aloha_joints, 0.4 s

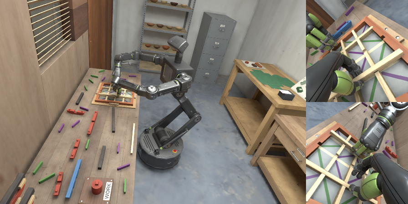R joints 78 49 -71 95 99 -66 -28, 505 -160 94, 1 0 -100, 34 94 0, 21, tips 15 29 124, 24 64 125, 7 65 125, -10 40 66, -21 39 60. L joints 81 12 -80 56 112 -78 -70, 530 -16 44, 1 1 -100, 35 94 1, 8, tips 15 -35 125, 24 -58 125, 6 -58 125, -10 -43 56, -22 -42 51. Torso joints 375. Base. Camera 902 1420 984, -37 -75 -54, -92 35 14
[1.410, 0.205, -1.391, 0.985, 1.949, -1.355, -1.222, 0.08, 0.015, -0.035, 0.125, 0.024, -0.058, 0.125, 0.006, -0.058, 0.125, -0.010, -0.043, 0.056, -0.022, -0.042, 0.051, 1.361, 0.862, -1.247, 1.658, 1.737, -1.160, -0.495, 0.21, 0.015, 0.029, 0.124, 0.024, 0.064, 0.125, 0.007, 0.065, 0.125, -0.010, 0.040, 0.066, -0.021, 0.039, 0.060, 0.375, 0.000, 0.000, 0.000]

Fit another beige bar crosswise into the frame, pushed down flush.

[1.410, 0.203, -1.390, 0.982, 1.948, -1.358, -1.222, 0.08, 0.015, -0.034, 0.125, 0.024, -0.059, 0.126, 0.006, -0.058, 0.125, -0.010, -0.043, 0.056, -0.022, -0.042, 0.051, 1.361, 0.862, -1.247, 1.657, 1.737, -1.160, -0.495, 0.22, 0.015, 0.028, 0.125, 0.024, 0.065, 0.125, 0.007, 0.065, 0.125, -0.010, 0.040, 0.066, -0.022, 0.039, 0.060, 0.375, 0.000, 0.000, 0.000]
